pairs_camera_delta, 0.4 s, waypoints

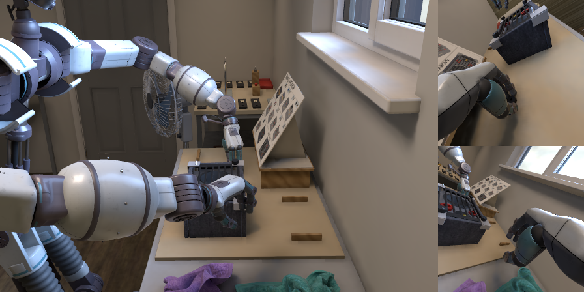R 50 175 1063, 34 69 64, 58 -69 43, 36, tips 21 29 153, 34 86 155, 9 86 154. L 57 85 1703, 5 94 33, -31 -30 90, 19, tips 21 -36 153, 34 -75 155, 9 -75 155. Base. Camera 1588, -3 -93 -37

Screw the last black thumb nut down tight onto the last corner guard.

R: position x=+0 y=+0 z=+0 thumb thumb_x=+0 thumb_y=-1 thumb_z=+0 index index_x=+0 index_y=+1 index_z=+0 middle middle_x=+0 middle_y=+1 middle_z=+1 | L: position x=+0 y=-2 z=-1 grip=-17 thumb thumb_x=+1 thumb_y=-9 thumb_z=-2 index index_x=-1 index_y=+4 index_z=-1 middle middle_x=+0 middle_y=+4 middle_z=-2 | base forward=+0 left=+0 turn_left=+0.0
